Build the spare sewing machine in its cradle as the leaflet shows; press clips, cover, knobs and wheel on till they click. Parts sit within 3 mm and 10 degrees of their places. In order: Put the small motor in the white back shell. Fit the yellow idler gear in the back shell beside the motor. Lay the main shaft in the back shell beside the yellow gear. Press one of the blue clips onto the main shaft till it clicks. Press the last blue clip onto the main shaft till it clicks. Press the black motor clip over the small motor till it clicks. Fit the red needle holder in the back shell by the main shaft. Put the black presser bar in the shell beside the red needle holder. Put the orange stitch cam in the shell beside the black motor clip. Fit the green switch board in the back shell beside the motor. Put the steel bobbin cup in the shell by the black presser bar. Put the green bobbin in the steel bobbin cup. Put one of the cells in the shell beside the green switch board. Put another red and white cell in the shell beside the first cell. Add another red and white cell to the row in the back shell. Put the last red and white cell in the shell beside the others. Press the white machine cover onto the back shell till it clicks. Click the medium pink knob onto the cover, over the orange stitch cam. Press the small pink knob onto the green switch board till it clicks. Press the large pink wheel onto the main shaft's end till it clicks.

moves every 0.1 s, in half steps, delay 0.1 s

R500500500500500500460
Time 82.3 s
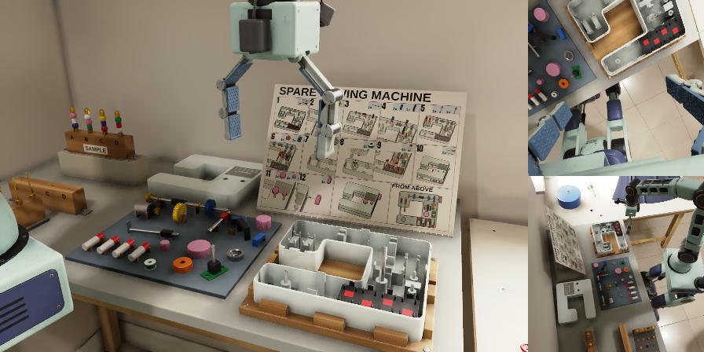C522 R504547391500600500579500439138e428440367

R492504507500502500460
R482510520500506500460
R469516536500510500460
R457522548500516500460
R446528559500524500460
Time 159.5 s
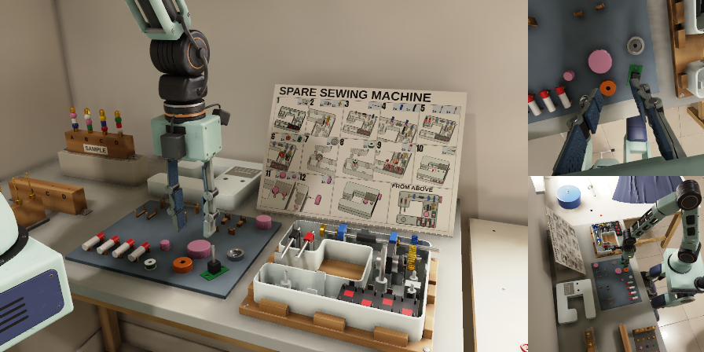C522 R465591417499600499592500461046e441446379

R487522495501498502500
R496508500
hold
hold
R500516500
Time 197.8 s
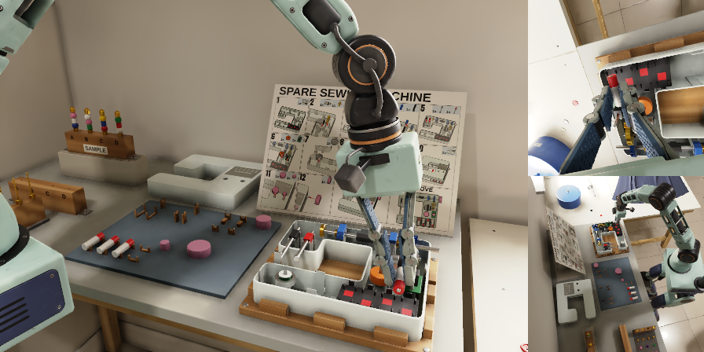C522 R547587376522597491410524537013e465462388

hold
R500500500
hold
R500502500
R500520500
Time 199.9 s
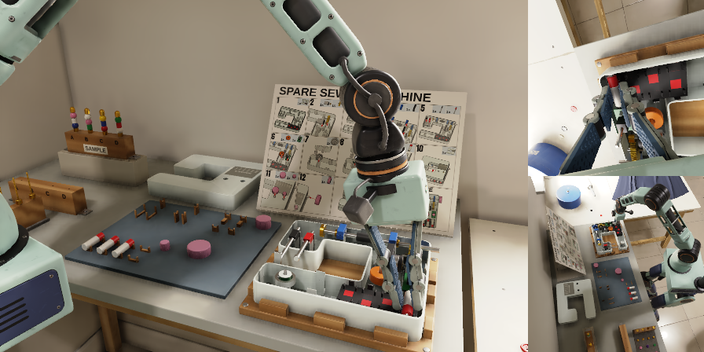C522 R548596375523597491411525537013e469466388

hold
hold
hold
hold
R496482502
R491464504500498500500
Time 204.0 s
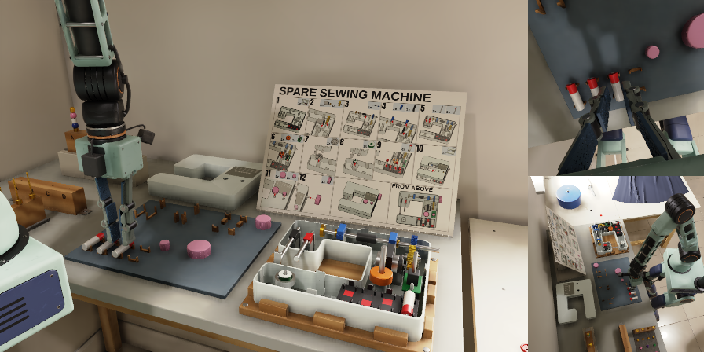C522 R433601431498600499592501461021e435451398

R500512500
R500506500
hold
hold
hold
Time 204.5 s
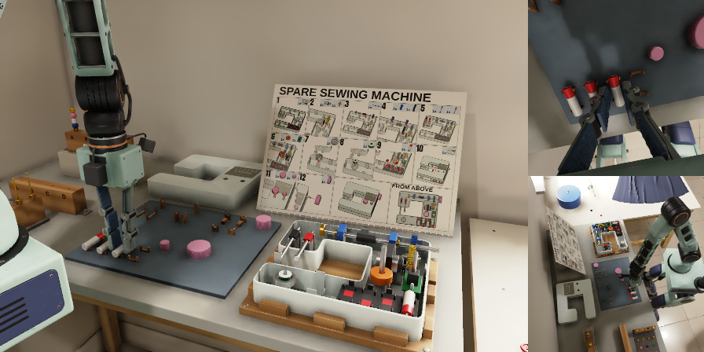C522 R433604431498600499592501461021e435452399

R500500500502500499479
hold
R500500500500500500500
hold
hold
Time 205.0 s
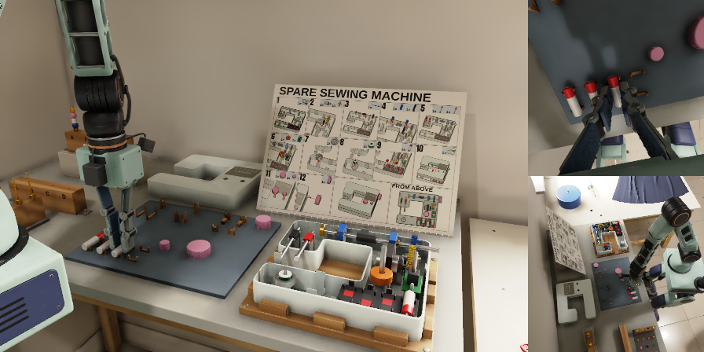C522 R433604431498600499592501462013e435451399

hold
hold
hold
R500486500
R504472498
R516458491
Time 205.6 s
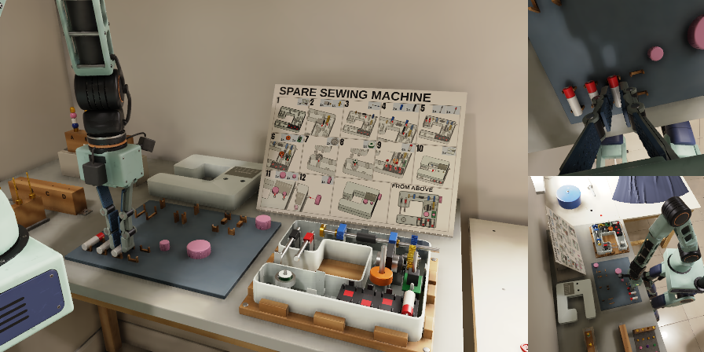C522 R433602431498600499592501461013e434450396

R532452483
R557456470
R581464460
R590476457
R591482454
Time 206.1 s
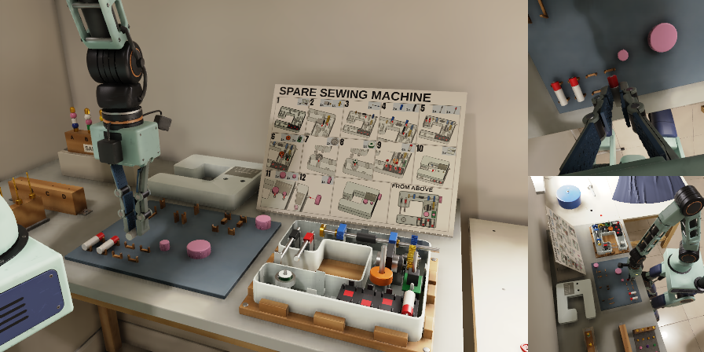C522 R447590424498600500592502461013e436444380

R591486454
R592486451
R593488453e527504472
R591490454e532506472
R591490454
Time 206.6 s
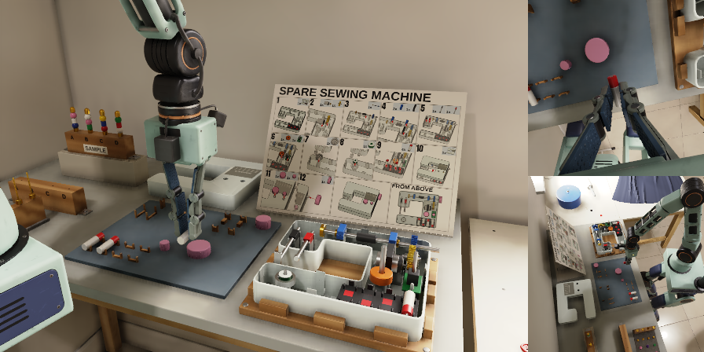C522 R473587411497600500592503462013e443445371

R593490453
R591490454
R592492456
R594494455
R592496456
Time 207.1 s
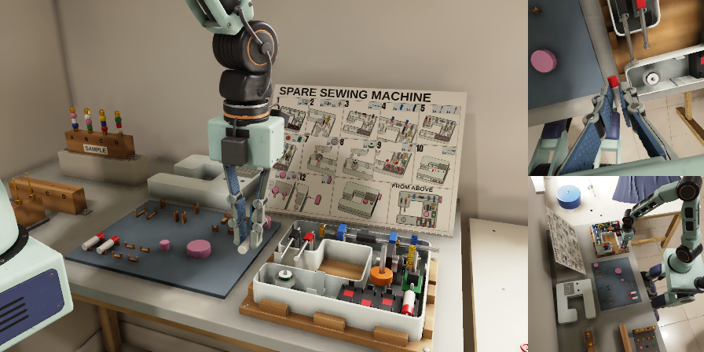C522 R498584398497600500592502462013e453449364

R594498455
R594500455
R595502457
R593504458
R589508459499500498500e549538478
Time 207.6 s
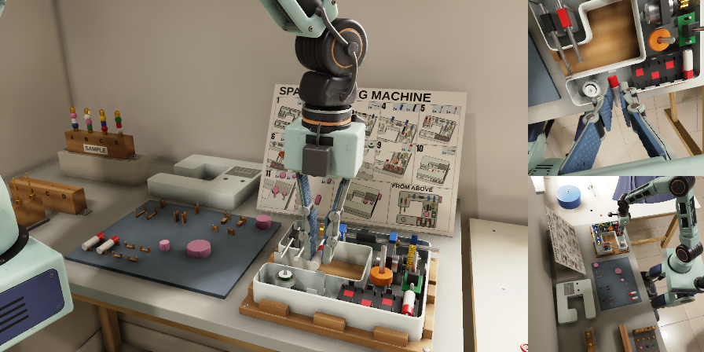C522 R525584386497600500592502462013e466457359

R584510462e547540478
R565512469e538534487
R544512480e526526494
R522508491e512514497
Re502502499
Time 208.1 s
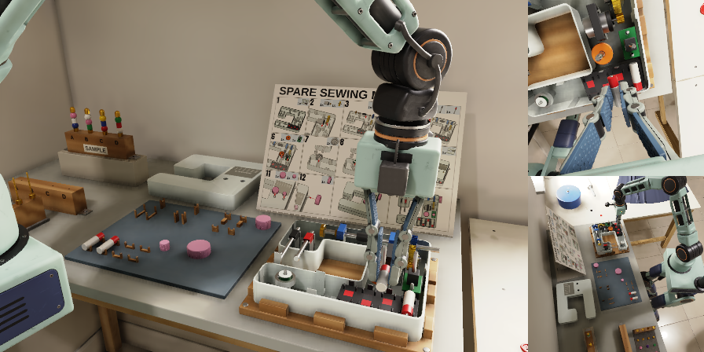C522 R542587377498600500592502462013e476466355

hold
hold
R500520500
R500538500502500499500
R500536500
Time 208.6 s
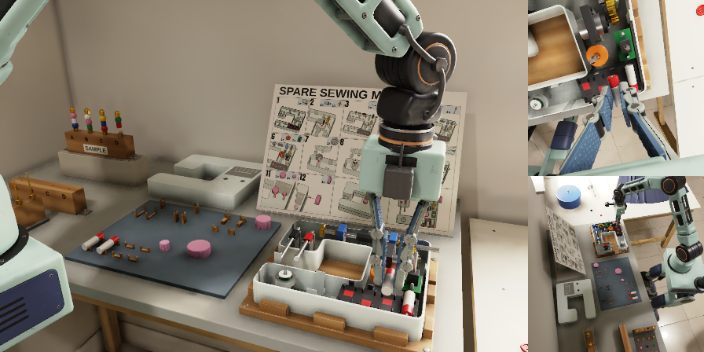C522 R542590377498600500592502462013e477467355

R500520500
R499512503
R501512502
R500512500
R500514500
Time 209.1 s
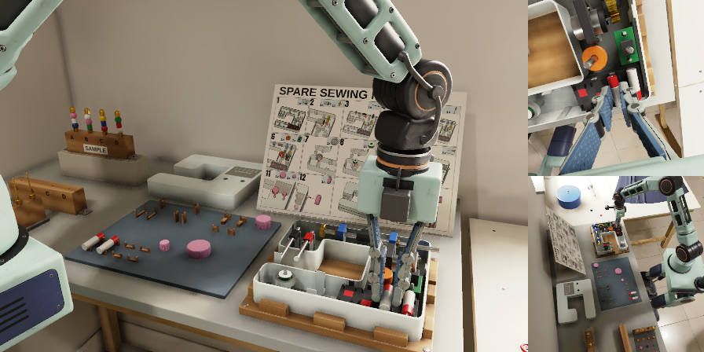C522 R542595377499600500592501462013e479469356

R500514500
R500514500
R500508500
R500502500
R500500500
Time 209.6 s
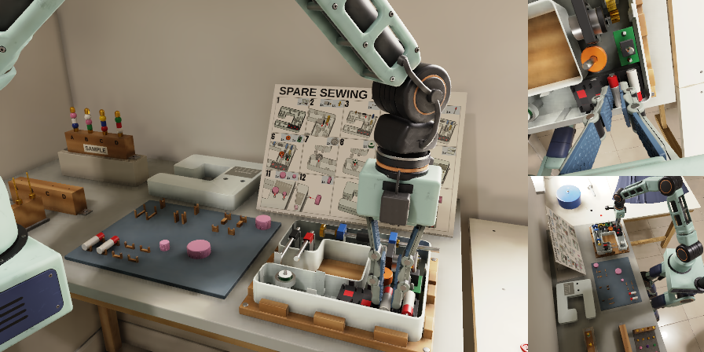C522 R542596377499600500592501461013e479469356

hold
hold
R500500500500500500510
R500500500500500500505
hold
hold
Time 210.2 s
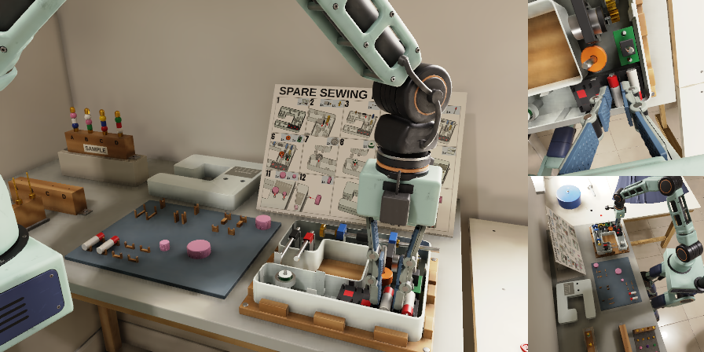C522 R542596377499600500592501461018e479469356

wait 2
R500482500
R496464502
R480450510
R458450519
R431464532
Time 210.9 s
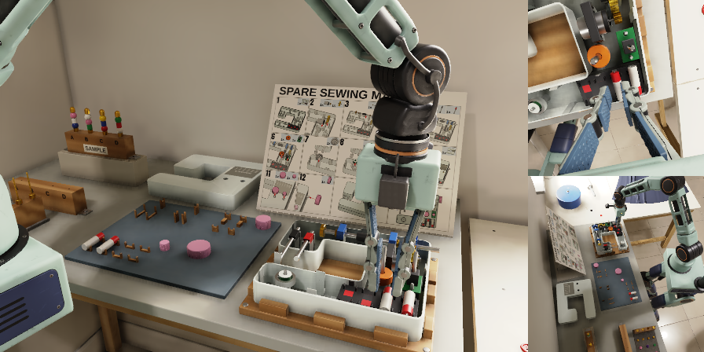C522 R540588379499600500592501461018e473462356

R410482543500500500503
R401494549
R399500550
R400506547499500503500
R400508547
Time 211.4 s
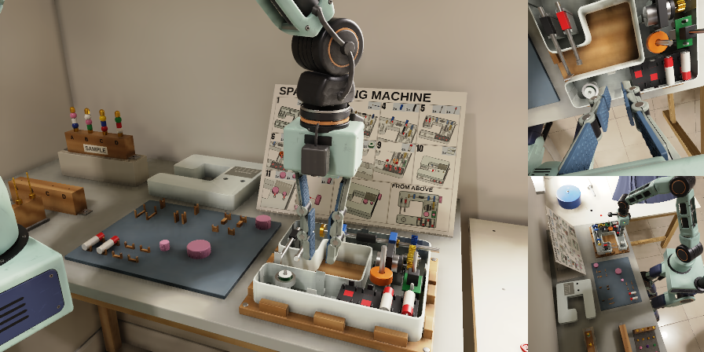C522 R512585392499600500592500461021e458451363

R401508549
R403508548
R400508547
R402508546e466486516
R401508549
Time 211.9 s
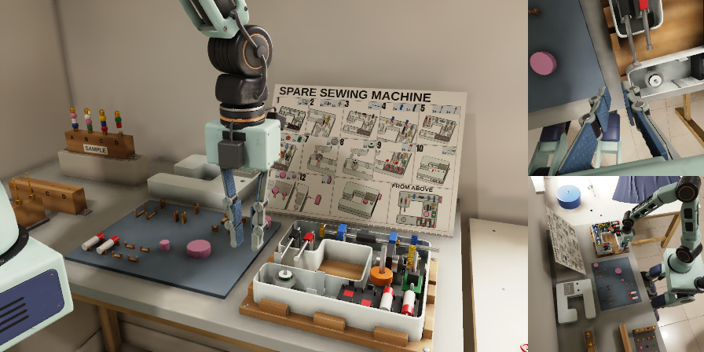C522 R487586404499600500592501461021e446446370

R403508548
R403508548
R399510548
R400508547
R402508546
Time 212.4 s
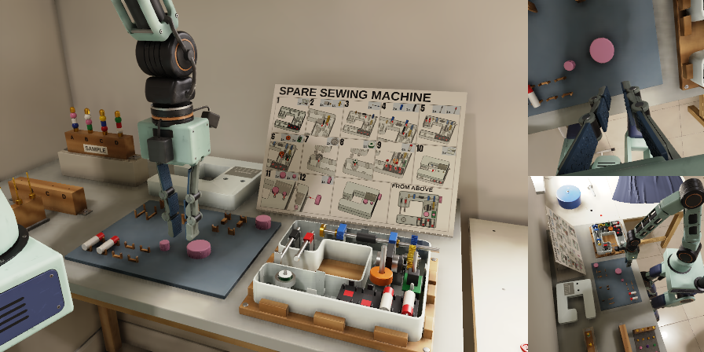C522 R457589419499600499592500461021e437444377

R403510548
R401514549
R407516547
R414516544
R432516534
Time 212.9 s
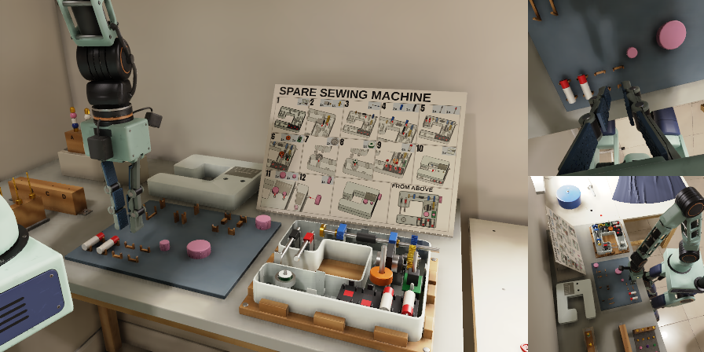C522 R431592432499600499592500461021e431446389

R451516522
R477510512
hold
hold
R500500500
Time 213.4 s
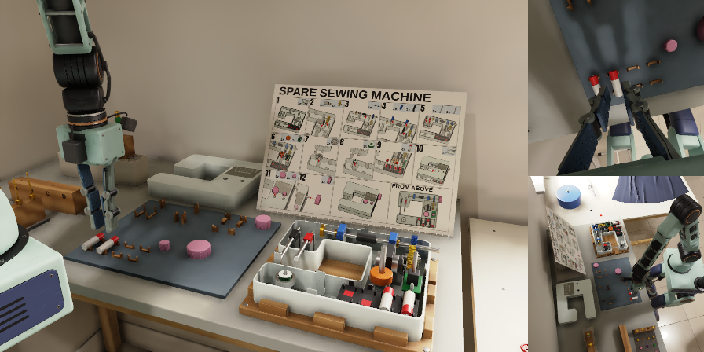C522 R425595435499600499592501461021e430447393

R500504500
R500518500
R497532499
R497536499
R500530500
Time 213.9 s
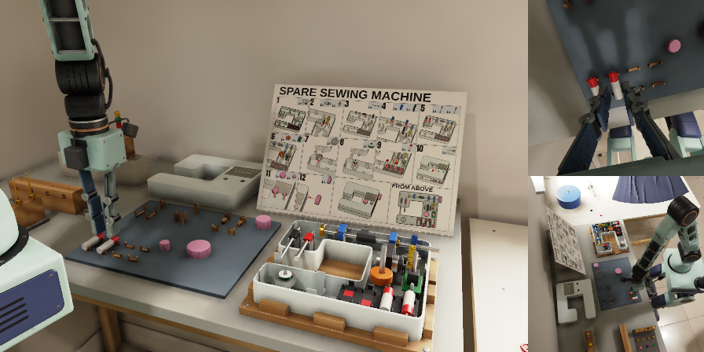C522 R424599435499600499592501461021e431450399

R500520500
R500512500
R500506500
hold
hold
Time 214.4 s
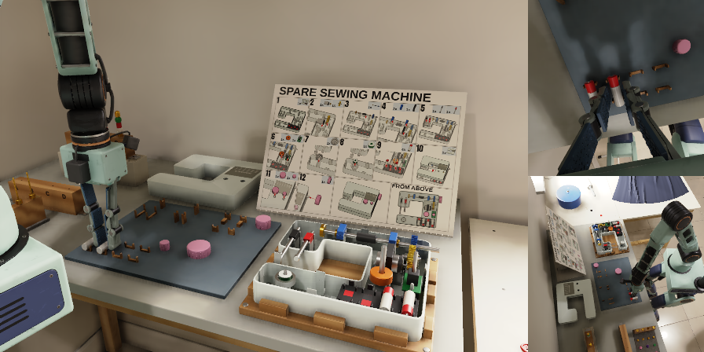C522 R424604435499600499592501461021e431452402

R500500500501498502479
hold
R500500500500500500500
hold
R500500500
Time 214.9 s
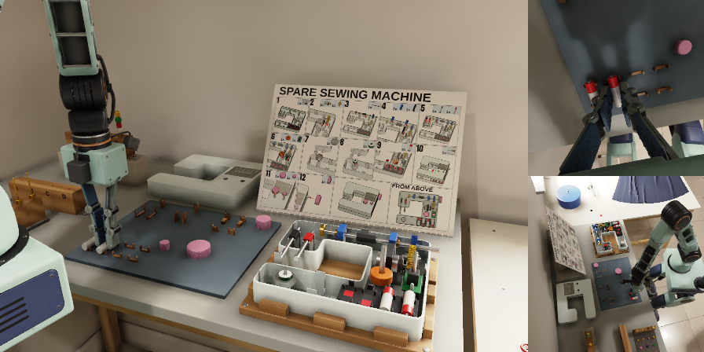C522 R424604435498600499592501462013e431452402

hold
hold
hold
R500486500
R504470498500504500500
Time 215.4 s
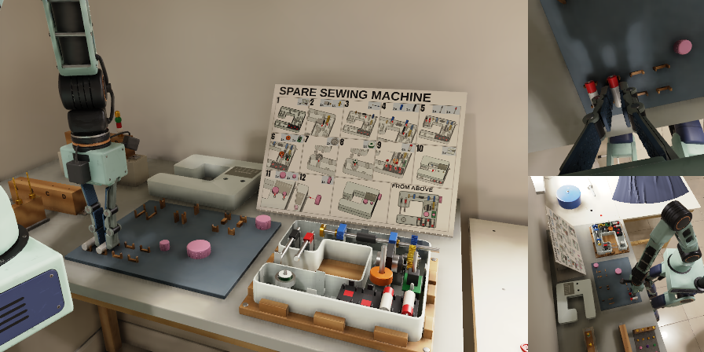C522 R424603435498600500592501462013e431451401

R517456489500518500500
R534452482500536500500
R559458469500554500500
R580468459500568500500
R590478455500572500500
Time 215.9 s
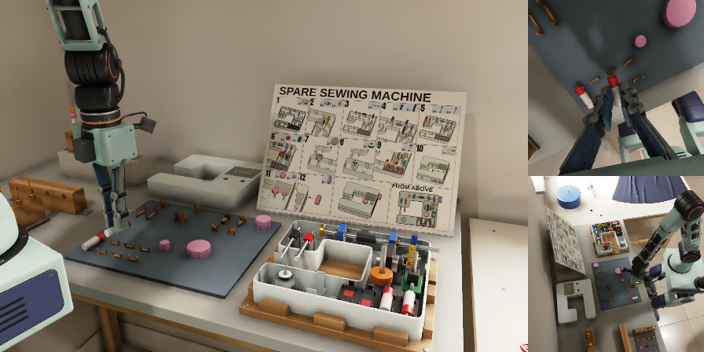C522 R439591427498600501565502424013e430444385

R588486457500572500500
R585490459499574498500
R583490460499574498500
R579492461499574498500
R577494462499574498500
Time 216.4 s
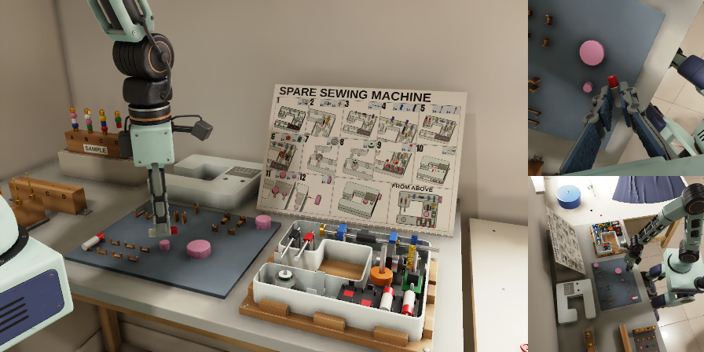C522 R460588417499600502507502400013e433443378

R577494462499572498500
R577494462500572500500e521504489
R576494465500572500500e525506492
R578494464499574498500
R577494462499574498500
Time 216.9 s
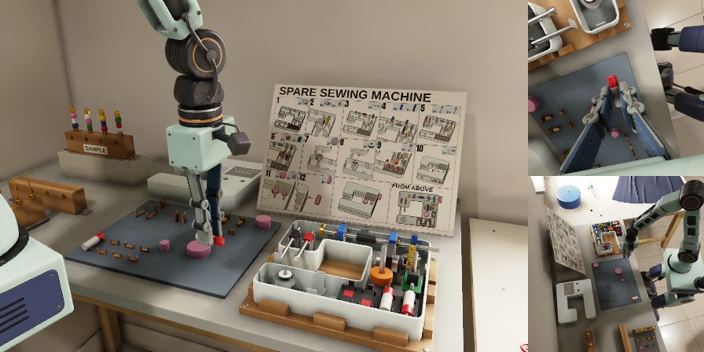C522 R482587406500600502440502420013e439445376

R577494462500574500500
R582494462500574500500
R583496460498572501500
R587496458500572500500
R593496458499572498500
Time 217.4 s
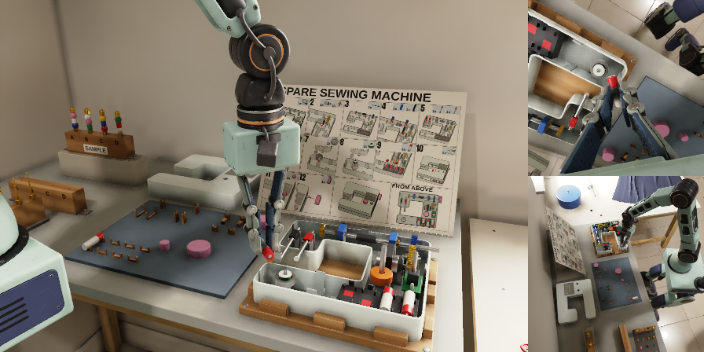C522 R504585395500600502402501478013e448449378

R597498456499570498500
R597500456500566500500
R593504458500556500500
R587506460500546500500e555536501
R569510468499526498500e545530494
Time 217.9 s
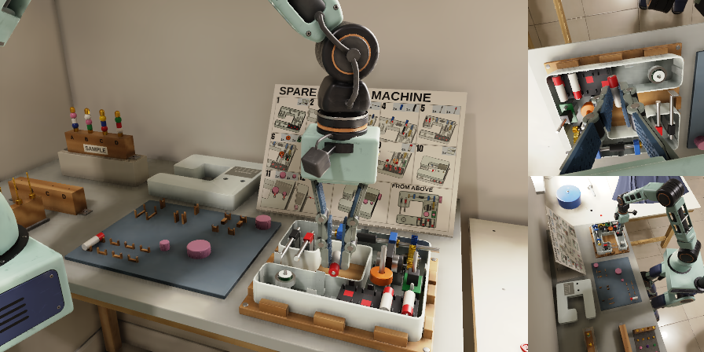C522 R532586382500600501407500537013e463458381

R547510477
R522506491
R506502500
R500500500
R500500500500500500500
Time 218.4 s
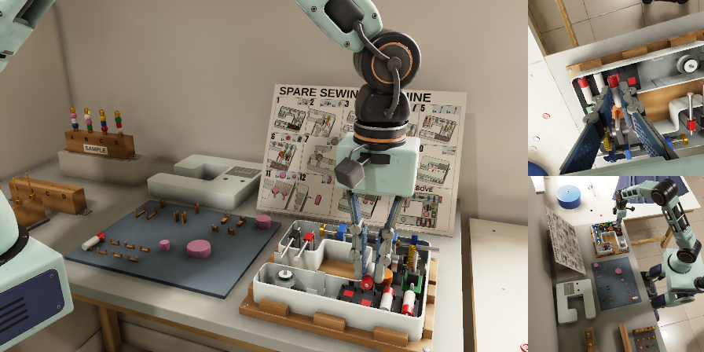C522 R537587380501600501408501538013e467461380

R500504500
R500520500
R498536501498500501500
R500534500
R501522502
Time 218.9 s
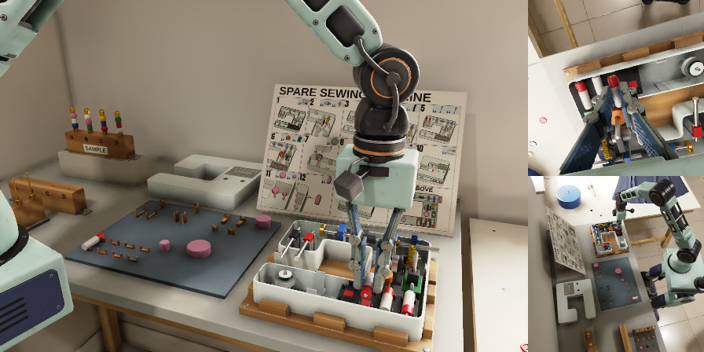C522 R537593380500600500408501538013e470464382

R500514500
R500512500
R501512502
R501516502
R499516503
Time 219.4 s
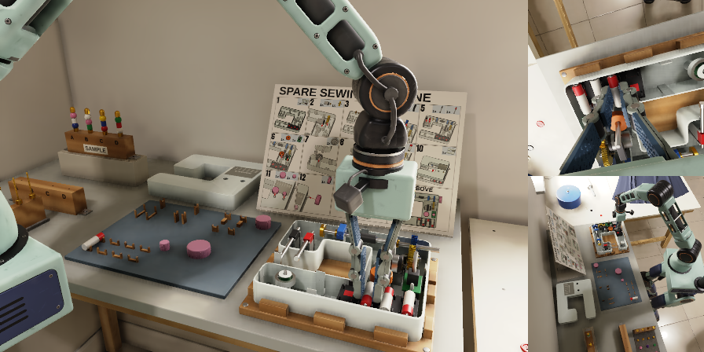C522 R537596380501600500408501539013e472465382

hold
R501510502
R500504500
R498502501
hold
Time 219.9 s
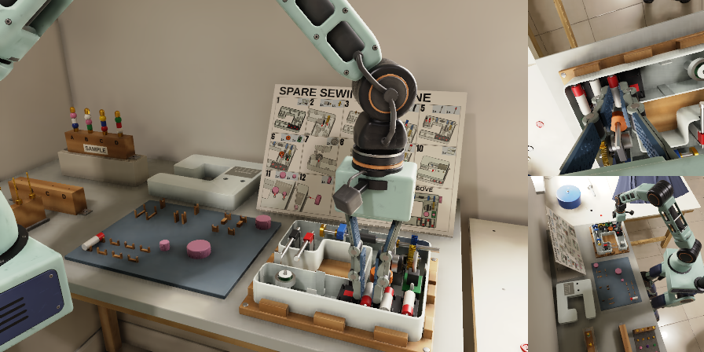C522 R537596380501600500408501539013e471465382

hold
R501502502498500501510
R501502502498500501505
hold
R500500500
hold
